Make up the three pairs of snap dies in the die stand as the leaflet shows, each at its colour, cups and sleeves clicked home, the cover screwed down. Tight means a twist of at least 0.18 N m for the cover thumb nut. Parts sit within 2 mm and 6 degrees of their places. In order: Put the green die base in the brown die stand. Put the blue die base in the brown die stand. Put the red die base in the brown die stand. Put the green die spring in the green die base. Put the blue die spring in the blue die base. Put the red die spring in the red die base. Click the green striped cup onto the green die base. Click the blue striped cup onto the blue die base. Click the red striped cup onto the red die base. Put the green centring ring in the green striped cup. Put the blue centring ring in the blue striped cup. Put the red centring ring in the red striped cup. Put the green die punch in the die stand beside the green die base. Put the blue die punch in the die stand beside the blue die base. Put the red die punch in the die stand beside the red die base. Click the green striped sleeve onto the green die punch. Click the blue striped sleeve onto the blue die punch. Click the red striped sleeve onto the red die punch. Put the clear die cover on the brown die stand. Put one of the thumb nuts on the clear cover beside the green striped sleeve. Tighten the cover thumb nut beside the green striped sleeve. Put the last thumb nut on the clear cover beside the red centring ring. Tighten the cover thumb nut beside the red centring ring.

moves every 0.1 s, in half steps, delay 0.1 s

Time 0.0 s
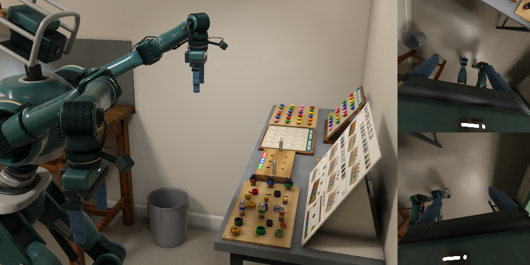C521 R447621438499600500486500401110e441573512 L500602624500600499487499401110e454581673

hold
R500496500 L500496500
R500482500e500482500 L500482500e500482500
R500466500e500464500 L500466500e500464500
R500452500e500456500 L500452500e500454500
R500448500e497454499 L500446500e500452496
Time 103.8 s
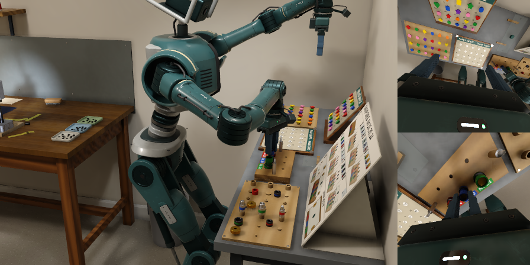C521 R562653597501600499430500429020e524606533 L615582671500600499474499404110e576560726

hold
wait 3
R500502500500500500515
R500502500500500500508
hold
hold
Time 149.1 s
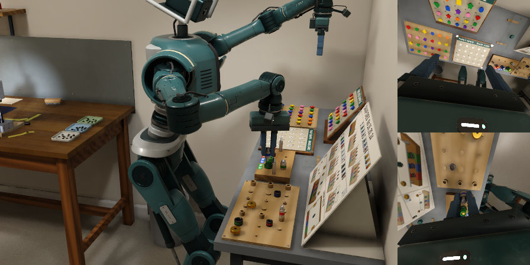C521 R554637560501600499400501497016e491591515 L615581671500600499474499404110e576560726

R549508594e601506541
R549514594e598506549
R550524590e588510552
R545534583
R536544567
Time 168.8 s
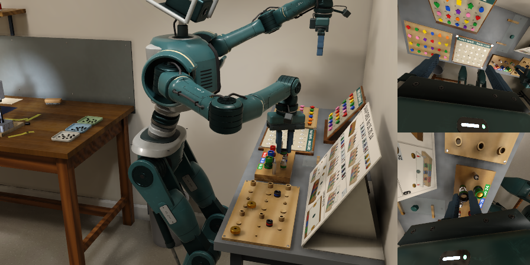C521 R569646581500600499401500489022e518596526 L615582671500600499474499404110e576560726

R498506501
hold
hold
R502508499
R502514499
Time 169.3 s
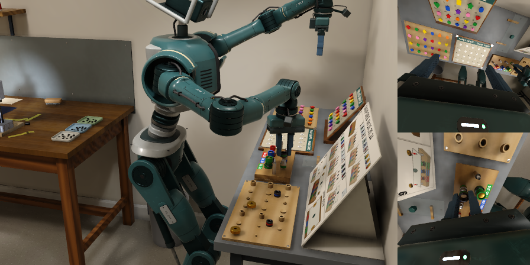C521 R570649582501600499401501489022e519597526 L615582671500600499474499404110e576560726

R502514499
R500510500
R498508501
R498506501
R500508500
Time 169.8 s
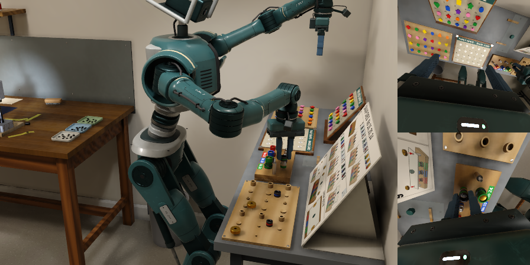C521 R570652582501600499401501489022e518598527 L615582671500600499474499404110e576560726

R500512500
R500516500
R500514500
R500510500
R500508500
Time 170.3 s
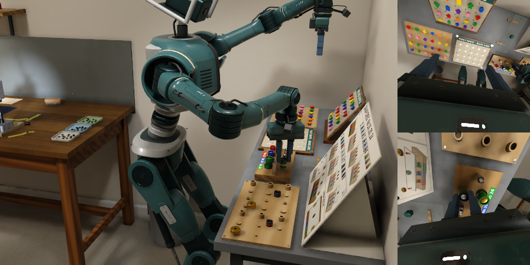C521 R570654582501600499401501489022e518599527 L615581671500600499474499404110e576560726

R500502500
R500494500
hold
hold
hold
hold
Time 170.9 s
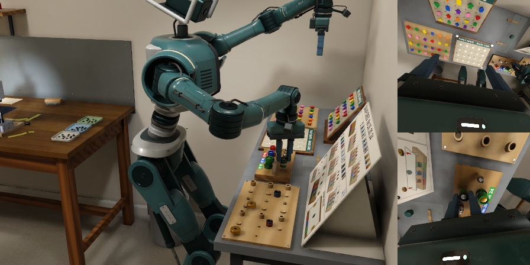C521 R570653582501600499401501489022e518599527 L615582671500600499474499404110e576560726

R500502500
R500504500500500500515
R500504500500500500508
hold
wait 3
R500478500
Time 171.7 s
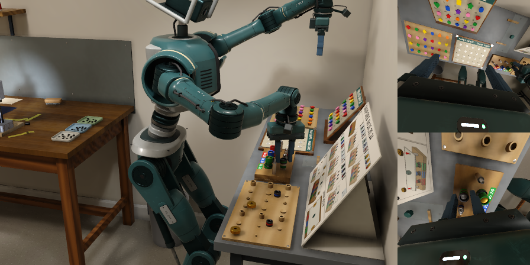C521 R570654582501600499401501489030e518599527 L615582671500600499474499404110e576560726

R500454500
R499444498
R496450491
R492466464
R485490437
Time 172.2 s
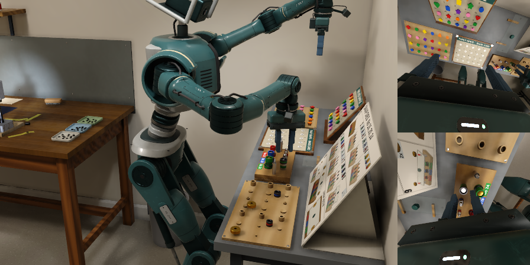C521 R569644581501600499401501489030e518595526 L615582671500600499474499404110e576560726

R478512414
R473528403500502500500
R472540401
R476546404
R478548416
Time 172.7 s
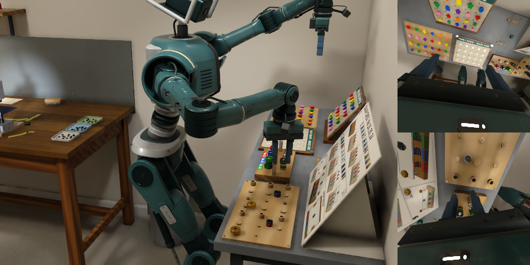C521 R563647559501600499400501490030e500595518 L615582671500600499474499404110e576560726

R482548434
R490540461
R497532482
R498518494
hold
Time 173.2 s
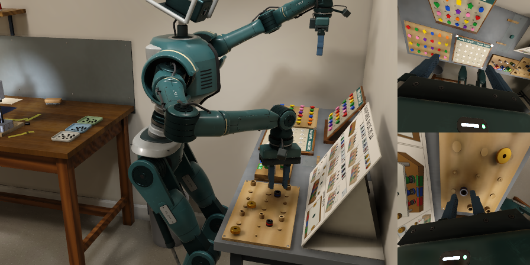C521 R559659544500600499400500490030e489597515 L615582671500600499474499404110e576560726

hold
hold
R501506502
R501514502
R500518500
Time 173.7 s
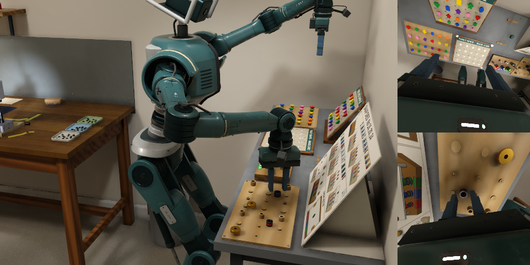C521 R559660544501600499400500490030e489597515 L615582671500600499474499404110e576560726

R500516500
R500510500
R500506500
hold
hold
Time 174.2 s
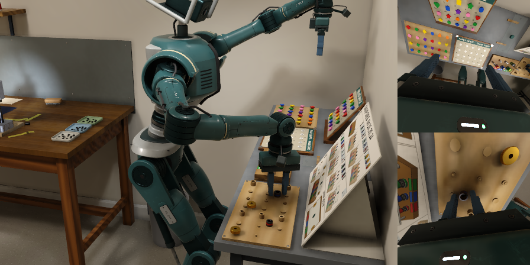C521 R559663544501600499400500490030e489598516 L615582671500600499474499404110e576560726

R500500500500502500493
hold
R500500500500500500493
R500500500500500500493
R500500500500500500493
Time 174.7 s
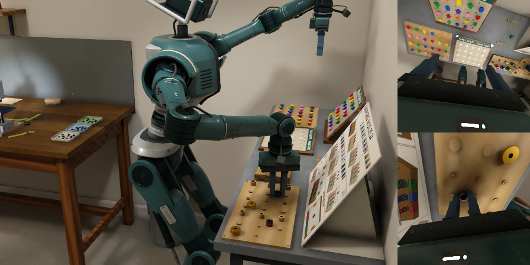C521 R559663544501600499400500491019e489598516 L615582671500600499474499404110e576560726

hold
R500500500500500500493
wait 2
R500480500e499486498
R502458504
R507438521
R511428543
